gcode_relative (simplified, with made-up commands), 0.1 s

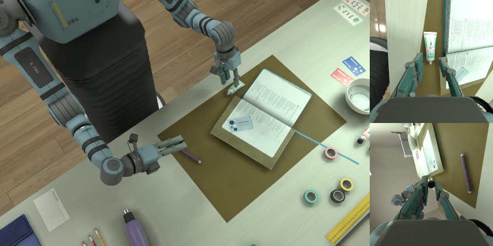R 526 10 146, 9 91 -40, -15 -39 -91, 16. L 418 340 74, 25 8 -97, 94 22 26, 38. Camera 826 -178 1084, -34 25 -91, 61 79 -1

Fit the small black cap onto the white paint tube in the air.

T1 G91 G1 X0.0 Y0.0 Z0.0 A0.0 B0.0 C0.0 S12.0
T2 G91 G1 X3.7 Y3.2 Z-8.0 A-1.3 B2.9 C0.0 S37.8
